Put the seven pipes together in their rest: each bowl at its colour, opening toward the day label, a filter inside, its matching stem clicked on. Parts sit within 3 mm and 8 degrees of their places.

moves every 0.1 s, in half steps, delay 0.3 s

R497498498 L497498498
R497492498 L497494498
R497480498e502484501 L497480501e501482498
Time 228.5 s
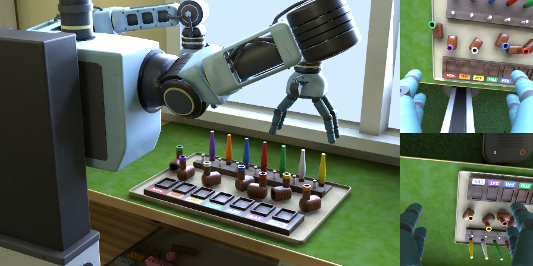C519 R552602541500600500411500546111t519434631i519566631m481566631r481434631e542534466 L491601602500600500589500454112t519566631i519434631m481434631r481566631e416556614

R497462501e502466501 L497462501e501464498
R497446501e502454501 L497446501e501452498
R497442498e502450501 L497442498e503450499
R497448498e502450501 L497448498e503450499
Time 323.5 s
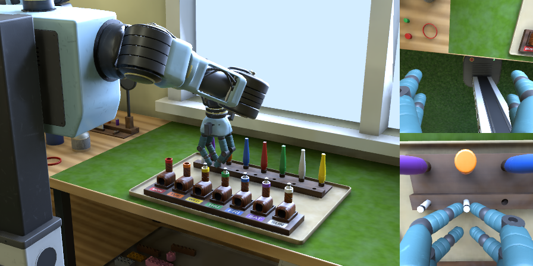C519 R506653624500600500584500446006t519489631i519512632m481512631r481488631e519584549 L405588617500600500589500454112t519566631i519434631m481434631r481566631e331549627

R497450493
R487440480
R473438458
R455438427
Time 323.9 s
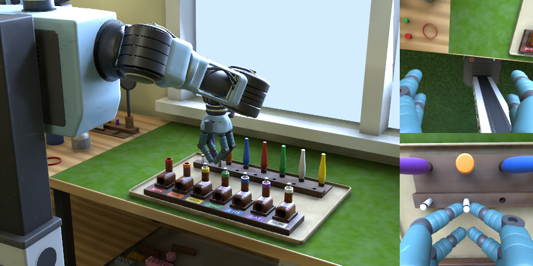C519 R506650624500600500584500446005t519490631i519511631m481508629r481493629e519583549 L405588617500600500589500454112t519566631i519434631m481434631r481566631e331549627

R438440402
R427444385
R425452381
R429468389
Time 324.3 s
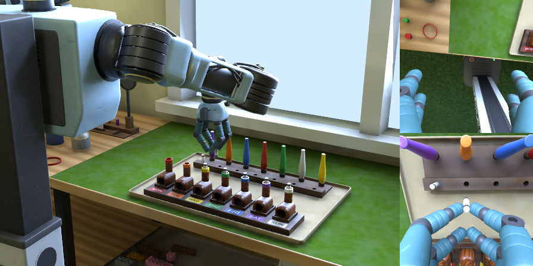C519 R502639618501600501584500446005t519490631i519511631m481507629r481493629e524580544 L405588617500600500589500454112t519566631i519434631m481434631r481566631e331549627

R437484403
R453496426
R468500450
R483502472
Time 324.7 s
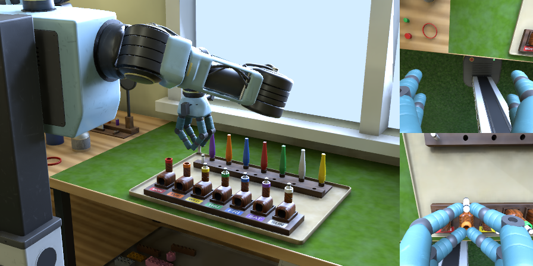C519 R490631599501600501584500446005t519490631i519511631m481507629r481493629e530578533 L405588616500600500589500454112t519566631i519434631m481434631r481566631e331549627

hold
hold
hold
hold
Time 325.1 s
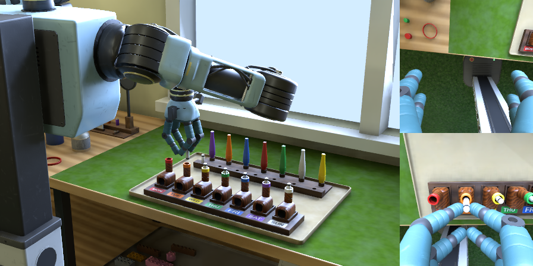C519 R484630589501600501584500446005t519490631i519511631m481507629r481493629e531579529 L405588616500600500589500454112t519566631i519434631m481434631r481566631e332549627

R500504500498500499500
R499510502497500498500
R499516502
R498522499
R499524497
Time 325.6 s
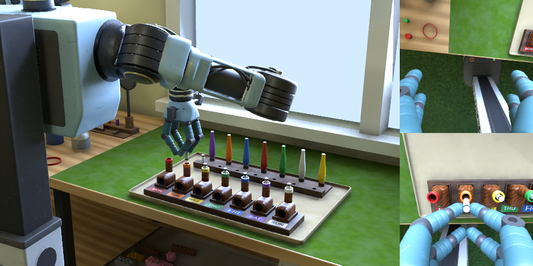C519 R483630588500600500584500446005t519490631i519511631m481507629r481493629e531579529 L406588617500600500589500454112t519566631i519434631m481434631r481566631e332549627

R499526497
R499524497
R498522499
hold
